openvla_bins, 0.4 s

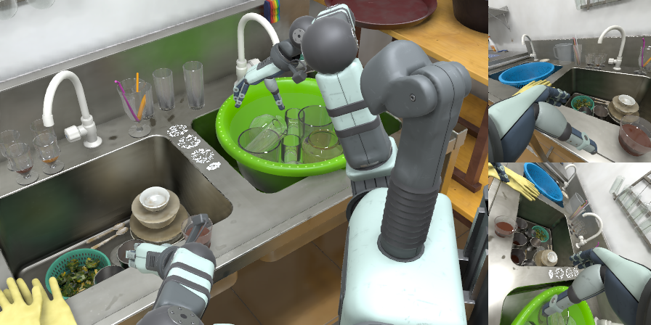R 35 -131 1279, 3 76 65, -98 -10 16, 81, tips 13 -10 103, 18 89 104, 3 90 105, -11 90 102. L -166 175 1126, 7 9 99, 99 7 -8, 81, tips 13 10 103, 18 -89 104, 3 -89 105, -11 -90 102. Camera 1257, -3 -76 -65

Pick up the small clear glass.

128 128 128 128 128 128 255 128 128 128 128 128 128 128 128 128 128 128 128 154 137 155 186 128 118 255 128 128 128 128 128 128 128 128 128 128 128 128
